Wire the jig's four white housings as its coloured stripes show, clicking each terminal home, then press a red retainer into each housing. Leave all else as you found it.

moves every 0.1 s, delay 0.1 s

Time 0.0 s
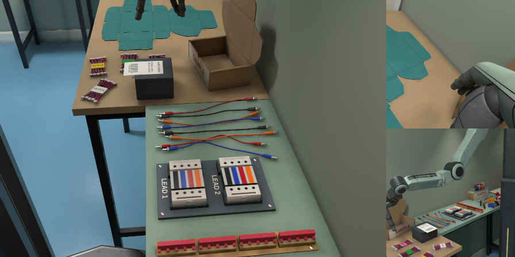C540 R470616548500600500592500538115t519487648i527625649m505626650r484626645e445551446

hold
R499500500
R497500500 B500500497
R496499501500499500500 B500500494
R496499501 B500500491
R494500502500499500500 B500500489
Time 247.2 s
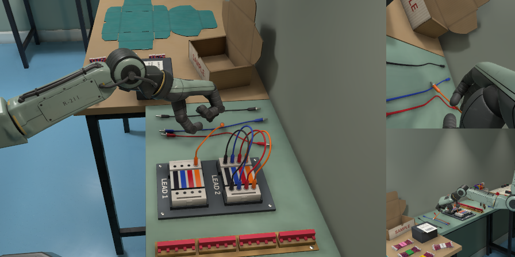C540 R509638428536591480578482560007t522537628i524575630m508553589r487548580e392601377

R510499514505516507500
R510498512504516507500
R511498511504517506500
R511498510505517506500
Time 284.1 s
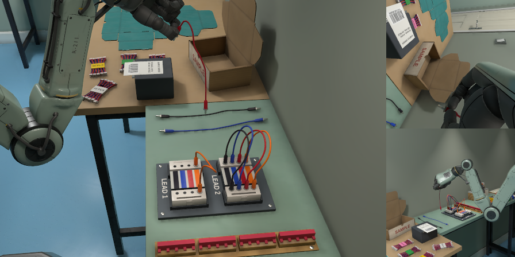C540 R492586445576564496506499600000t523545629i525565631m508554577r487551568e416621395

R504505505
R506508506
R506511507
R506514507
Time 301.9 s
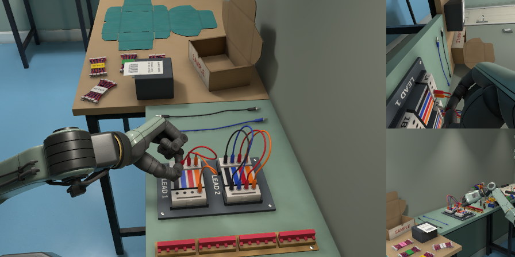C540 R496632383579561504501492600000t522545629i525565631m508554576r487551568e379632369

R511509488498493496500t501504498
R507505494499496498500m500500501
R503501498
R500500499
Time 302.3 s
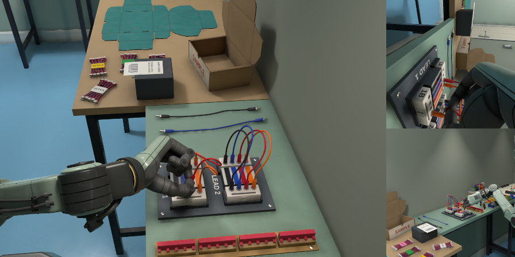C540 R501636378582556512490495599000t522545629i525565631m508554576r487551568e384632367

hold
Rt501505498i501495497m500500499
R500501500500500499500
R500502500500501495500
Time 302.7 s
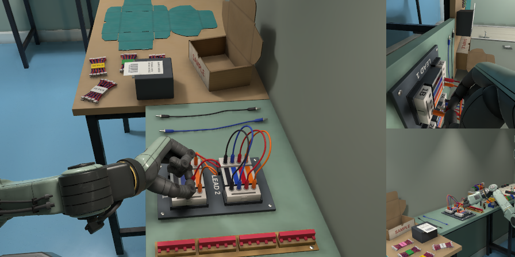C540 R500636378583555511490495599000t523545629i525565631m508554576r487551568e383632367

R500503500501501490500
R500504501501501488500
R500504501501501488500
R500505500
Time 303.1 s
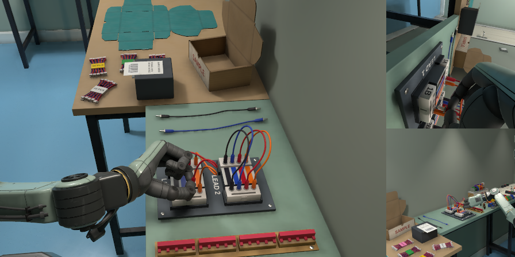C540 R501637378591541511491495599000t523545629i525565631m508554576r487551568e376632370

R500505500500500498500
R500505500
R500505500
R499504500
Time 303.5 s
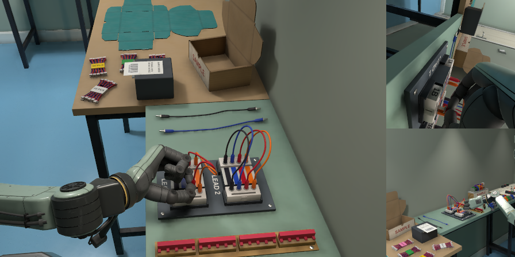C540 R501639378591539511490495599000t523545629i525565631m508554576r487551568e375632370

R498504500
R498503500t501506497i501494497
Rt501507497i501493496
Rt501508496
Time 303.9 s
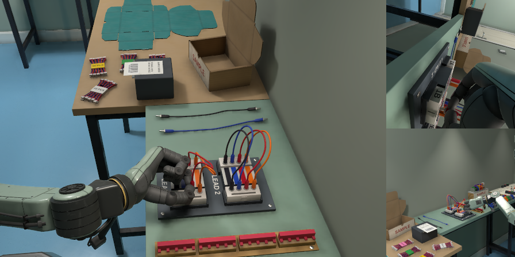C540 R500639378591539511490495599000t522545629i525565631m508554576r487551568e374632370

Ri502492495
R500502500t502511494i502489493
R500504500t503517490i504484489m500500501r500500501
R500506500t503520488i504481487
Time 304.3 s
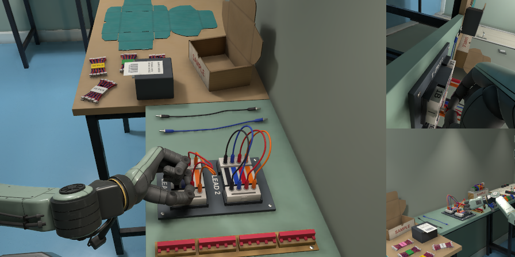C540 R500640378591539511490495599000t522545629i525565631m508554576r487551568e374632370

R500508501t504520488r499500500
R499509501m500501499r500500499
R499511500
R499514500
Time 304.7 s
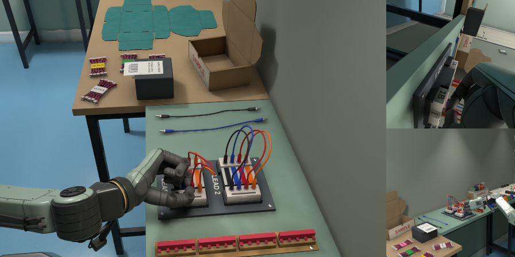C540 R500641378592539511491495599000t522545629i525565631m508554576r486551568e374632371

R499513500
R499516501500500501500
R499518501
R499519501
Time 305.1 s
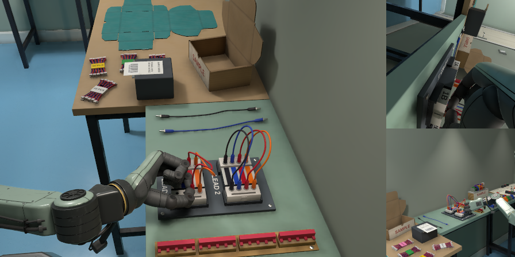C540 R501642378592537511491495599000t522545629i525565631m508554575r487551567e374632371

R499515501
R499511501
R499508501
R499505501
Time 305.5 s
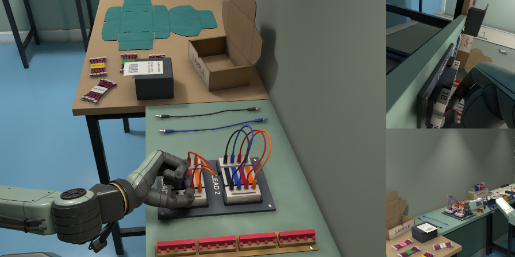C540 R501642378592538511491495599000t522545629i525565631m508554575r487551567e374632371

hold
hold
R499503501t502515491i503485490
R499502501t501505497i501494497
Rt500499500i500501500
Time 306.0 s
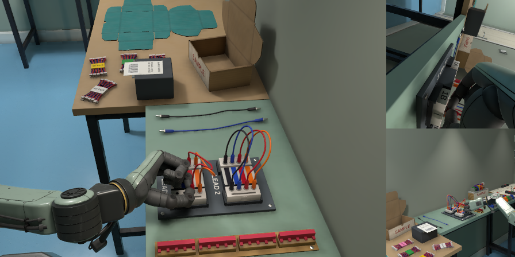C540 R500642378592539511491495599000t522545629i525565631m508554575r487551567e374632371

R498501500
R494497500500500502500t500499500
R489491500500500504500t500499500i500501500
R483483501500500508500t500497500i499503500
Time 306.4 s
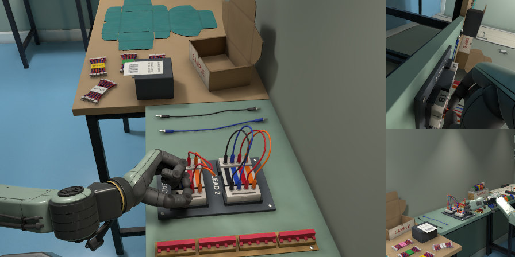C540 R498641378591541511491495599000t522544629i525566631m508554575r487551567e373632371

R480480505500500513500t500494500i499508500m500499506r500498505
R485486514500500516500i499508499m500499507r500499506
R492495524500500517500m500500507r500500508
R495501530500500518500m500500507r500499507
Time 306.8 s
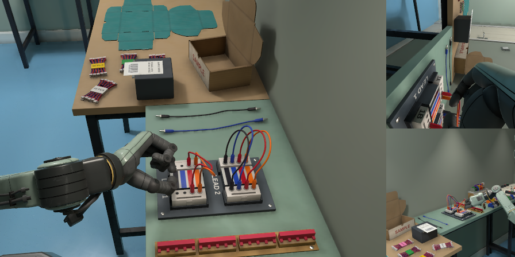C540 R491635384579561510492493599006t522538629i524574631m508553582r487550573e375632370

R496504532500500519500m500499506r500499506
R498504531500500518500r500498504
R499505529501500518500i500499500m500500502
R499505528501500518500m500500502
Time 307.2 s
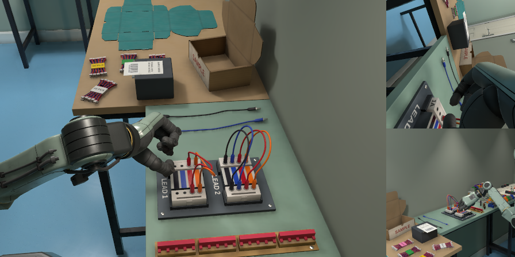C540 R489638397561578509495492600007t522537629i524575631m508552588r487548579e382632369

R500504526500500518500
R501503524499500518500
R502503522500500518500
R503503522500501518500
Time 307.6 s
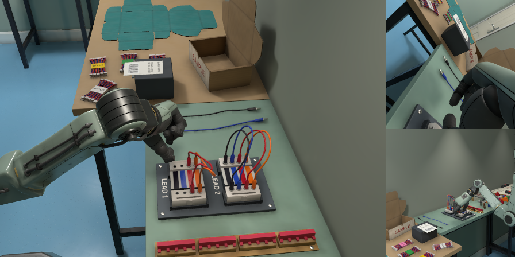C540 R488640408538592508498492600007t522538629i524574631m508552589r487548580e395630370

R504502522499501518500
R504501524499501518500
R504500525499502518500
R505500526499502518500
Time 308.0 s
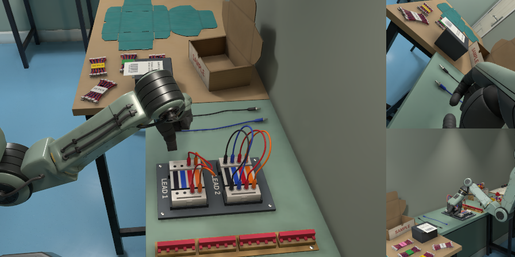C540 R488641420507600505503495600007t522538629i524574631m508552589r487548580e413625375

R505501527499502517500
R505503526500502517500
R504505524500502517500
R503510520499502517500
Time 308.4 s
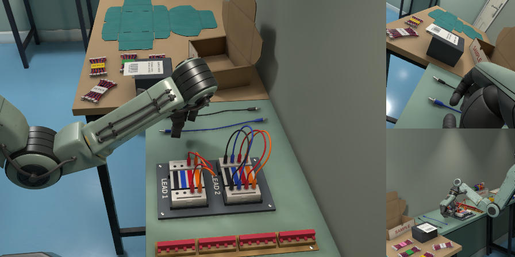C540 R489643431479598504507498600007t522538629i524574631m508552589r487548580e426619380

R502514515499502515500
R501512508500501510500
R500508503501501505500
R499504501
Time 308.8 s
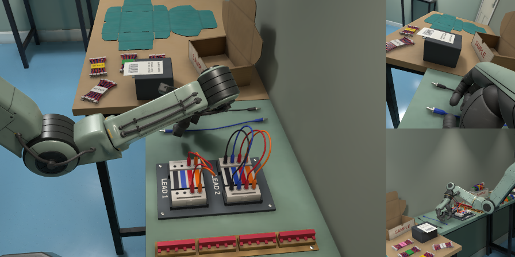C540 R489647436463593503508500600007t522538629i524574631m508552589r487548580e431616383

hold
hold
hold
R499501500
R497502500
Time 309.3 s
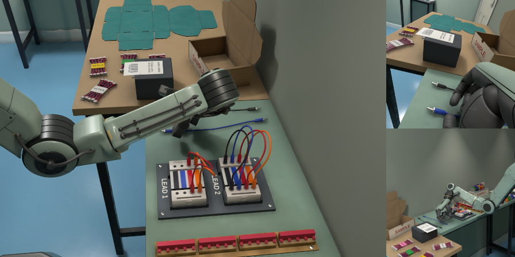C540 R488648436463593504509500600007t522538629i524574631m508552589r487548580e431616382

R495502501500499500500
R495502501
R495502501
R495503502499499500500
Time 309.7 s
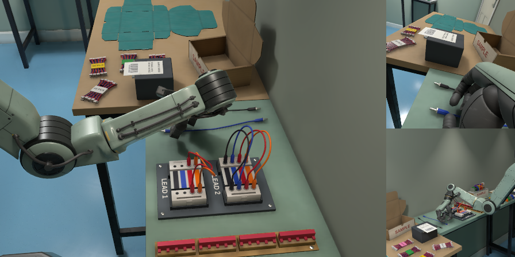C540 R487649436463593503508500600007t522538629i524574631m508552589r487548580e429617382

R495503502
R495502501
R495502501500499500500
R496503501
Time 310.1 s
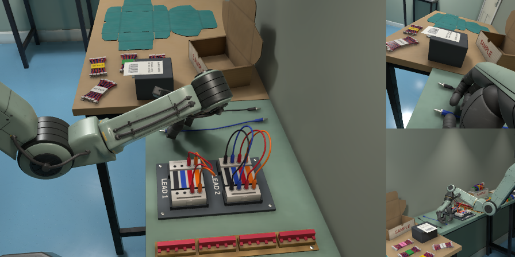C540 R484650437463593502507501600007t522538629i524574631m508552589r487548580e427618383

R498504500
R500505500
R500506500
R500505500
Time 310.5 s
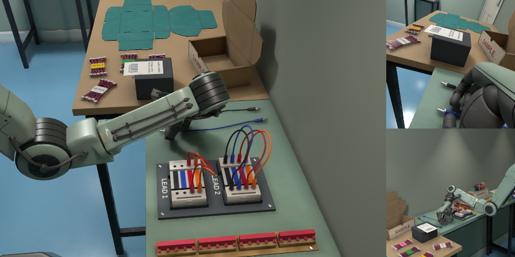C540 R483652437463593502506501600007t522538629i524574631m508552589r487548580e426619383

R500504500
R500503500
R500503500
R500504500
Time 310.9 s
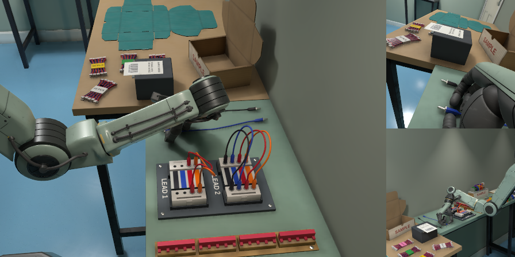C540 R483653437463593502506500600006t522538629i524574631m508552589r487548580e426619383

R500500500t500501500
hold
hold
hold
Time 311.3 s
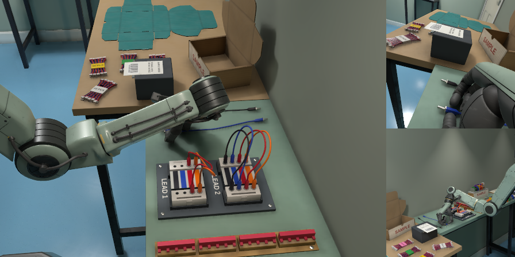C540 R483654437463593502506501600005t522539628i524574631m508552589r487548580e426619383

Rt500500501
hold
Ri500499500
Rt500503500i501495500
Rt500504500
Rt500504500i501495500
Rt500503500i500495500
Rt500503500i500495500
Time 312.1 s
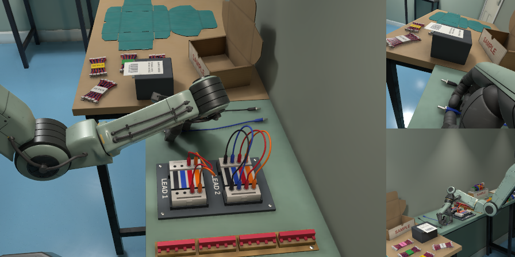C540 R483654437463593502506501600000t522542629i525570631m508552589r487548580e426619383

Rt500503500i500495500
Rt500499499i500499499
R500501500t500501499i501498498m500500499r500500499
Rt500502498i501497497m500500496r500500496
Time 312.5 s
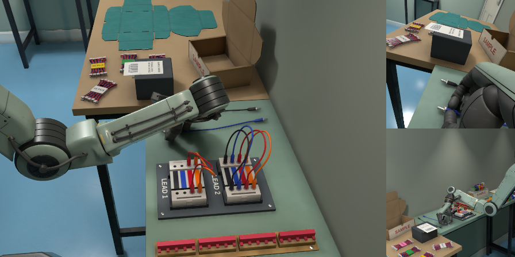C540 R483653437463593502506501600000t523544629i525566631m508552589r487548580e426619383

Rt500504499
R500501500i500497499m500500496r500500496
Rm500500496r500500497
Rm500500496r500501497
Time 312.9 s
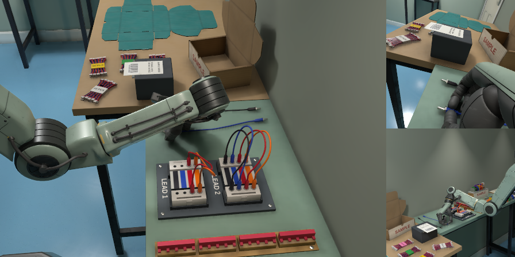C540 R483654437463593502506501600000t523544628i525566630m508553585r487548575e426619383

Rm500500497
Rm500500498r500501498
hold
hold
hold
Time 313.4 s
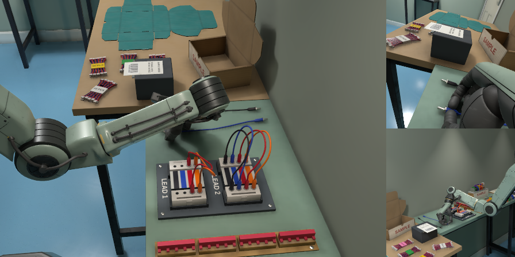C540 R483654437463593502506501600000t522544628i525566630m508553581r487549572e426619383

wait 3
R500499500
R500495500
R500491500
R500487500i501496499m500501498r500501499
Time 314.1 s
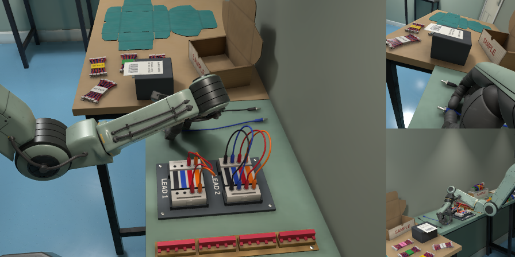C540 R483652437463593502506501600000t522544628i525566631m508553581r487549572e426619383

R500485500t500502499i500498499m500500499
R500486500
R500490500m500500502r500500501
R500494500
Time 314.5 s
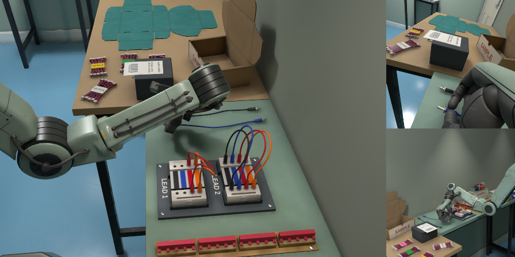C540 R483646437463593502507501600000t522544628i525566631m508553580r487550571e427618383

hold
R500499500
hold
hold
R503492501501500498500t501503499i501497499
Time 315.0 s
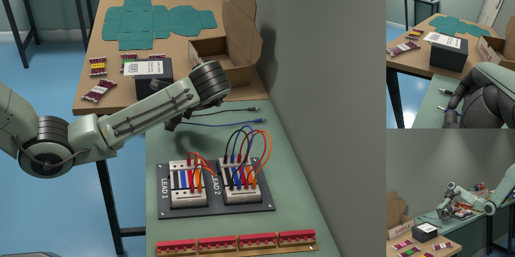C540 R483645437463593502506501600000t522544628i525566631m508553581r487550572e428618383

R507484502502500495500i501496498m500500499r500500499
R511480503503501492500t501504498m500500498r500500498
R513477504503501491500m500500497
R516473504503500490500m500500497r500501498
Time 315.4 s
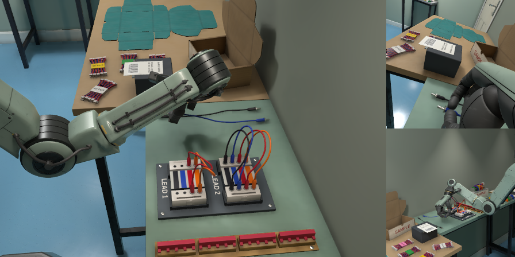C540 R488637438473596506507496600000t523544628i525565631m508553579r487550570e430617383

R519469504503499488500
R523467505502498487500
R525465505502498486500
R525464505501497485500
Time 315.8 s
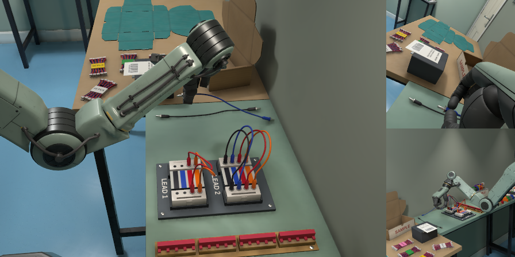C540 R499622441493599509503491600000t523544628i525565631m508553578r487551569e436612385

R524464504501497484500
R521466503501496484500
R517467503500495484500m500501499r500500499
R511470502500495484500
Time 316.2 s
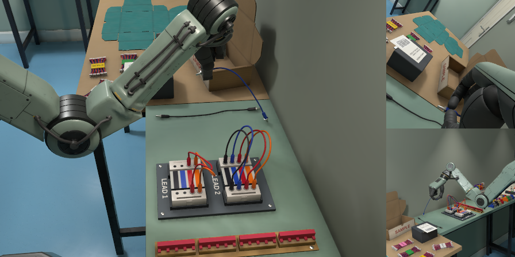C540 R510607442516598510495490599000t523544628i525565631m508553577r487551569e443606388

R504472501501495484500
R496475500501496483500
R488477498500496483500
R481482497500495483500
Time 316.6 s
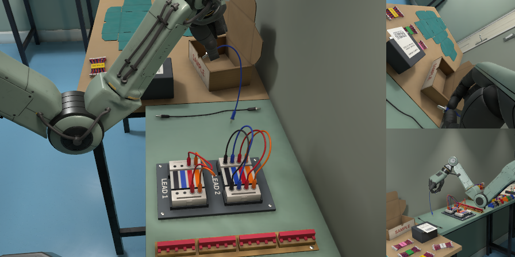C540 R509595442540591513485492599000t523544628i525565631m508554577r487551568e441607388

R476485497501495483500i500496498
R472489497501495484500t501505498i501495498
R470492497501495486500t501506497i501494497
R472495497501496488500t501507497i502493496m500500499r500501499
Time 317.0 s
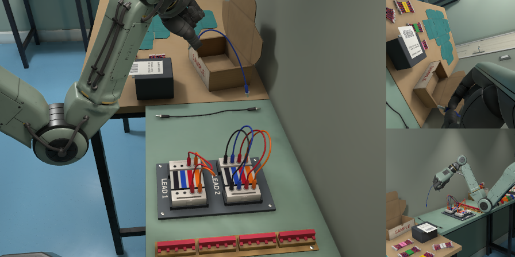C540 R500589441559579518477495597000t523544628i525565631m508554577r487551568e434613387

R475497497500496489500t501508496i501492496
R479498497500496491500t501509496i501492495
R484499498500497493500
R489500498500498495500t501507497i502493496
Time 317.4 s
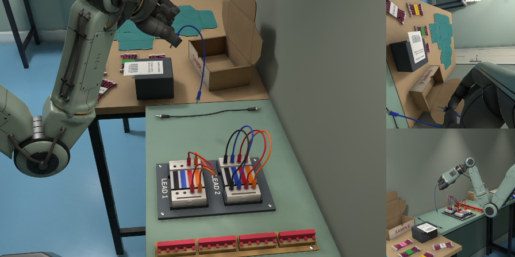C540 R490587440570568522471498596000t523544628i525565631m508554576r487552567e424619385

R492499499500499496500t500505498i501495498
Rt500504498i501496498
R499500500
Rm500500501r500499501
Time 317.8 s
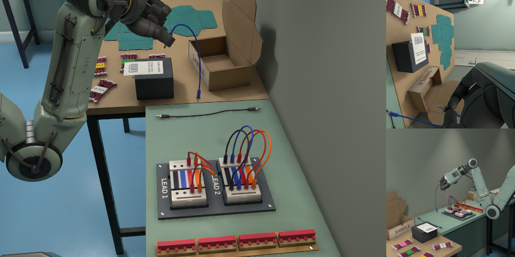C540 R487586440573565523470500595000t523544629i525565631m508554576r487552567e420621384

hold
hold
hold
hold
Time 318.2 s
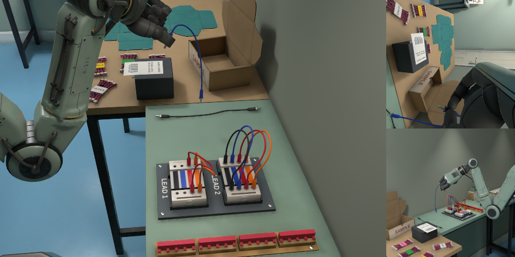C540 R487587439573565523470500595000t523544629i525565631m508554577r487551568e420621384

hold
hold
hold
hold
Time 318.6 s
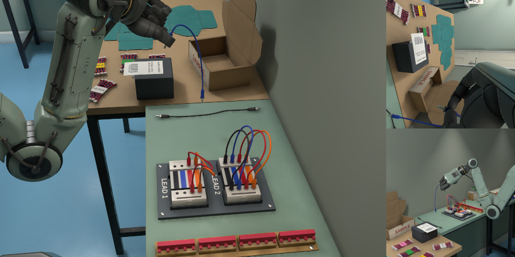C540 R487587439573565523470500595000t523544629i525565631m508554577r487551568e420621384

hold
hold
R500503500
R500508500
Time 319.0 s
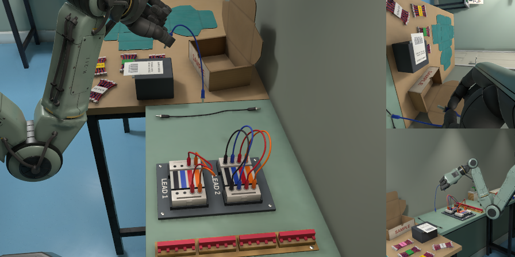C540 R487587440573565523470500595000t523544629i525565631m508554577r487551568e420621384

R500513499
R500518498
R500522498
R500524498
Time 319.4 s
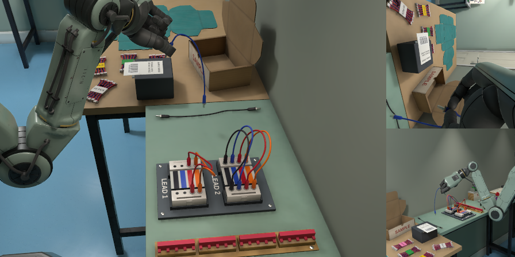C540 R487593439572565523470500595000t523544629i525565631m508554577r487551568e415624382

R500524498
R499525498
R494523494501500499500
R487522489
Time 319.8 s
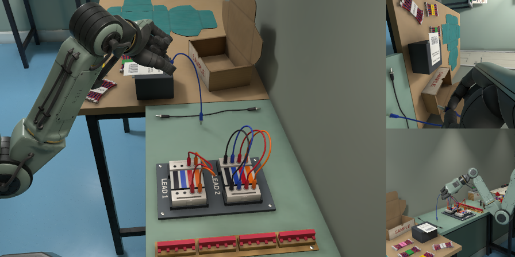C540 R486606438573564524470499595000t523544629i525565631m508554577r487551568e402629377

R479523479501500498500
R474525469502500498500
R476524461502500498500
R483523457502500498500i501495497
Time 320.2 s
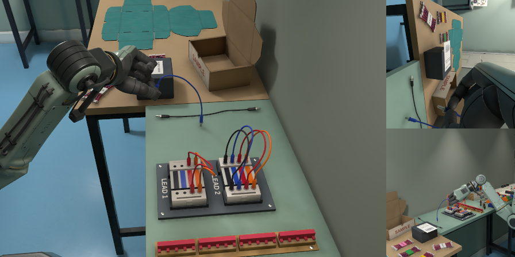C540 R477615427574562525469498595000t523544629i525565631m508554577r487551568e387632371

R500523458502500498500t501506497i501494496r500500499
R517524460502500498500i501493496m500500499
R529523464501500498500t501507497
R534522469501501498500t501508496i501492495r500501500
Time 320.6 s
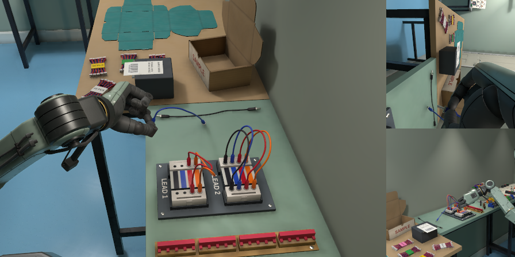C540 R479625409576558528469495595000t523544629i525565631m508554576r487551568e373632369

R532521476t501509496
R526518482500501499500
R518513489500501499500
R511510494
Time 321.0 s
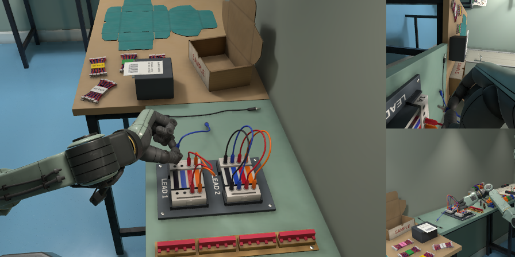C540 R492634399578556529469494595000t523544629i525565631m508554576r487552568e382632369

Rt501507496i502493496
R501501500t501505497i501495497
Rt501504498i501496498
R500500500t500504498
